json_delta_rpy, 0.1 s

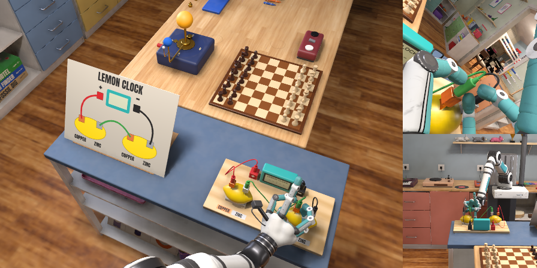R 746 -336 133, 94 -33 3, -33 -94 -7, 23, tips 0 -19 132, 111 -36 131, 11 15 132, -14 16 132, -106 -35 135. Base. Camera 239 -261 1008, 55 26 -79, 42 -91 0

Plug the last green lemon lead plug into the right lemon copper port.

{"arm": {"position": {"x": -6.8, "y": 2.8, "z": 4.2}, "grip": 0.16, "ring": {"ring_x": 1.2, "ring_y": -1.0, "ring_z": 0.0}, "little": {"little_x": -0.9, "little_y": 0.2, "little_z": -1.2}}}
